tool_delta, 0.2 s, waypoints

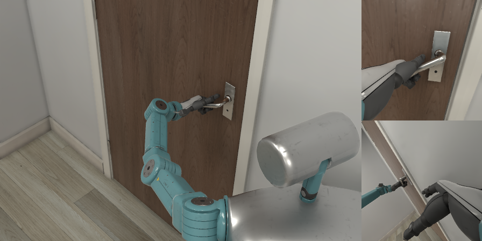R 358 1287 1069, -95 25 21, 18 -13 98, 96, tips 15 -12 123, 21 106 124, 4 106 125. L 135 1268 1373, 78 62 -12, -31 22 -92, 0, tips 67 -95 79, 22 -54 83, 5 -48 65. Camera 2202, 1 68 73, 100 -2 0

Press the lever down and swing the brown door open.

R500502499500500500500 L499510508498501498500t497500500i500502496m500499497
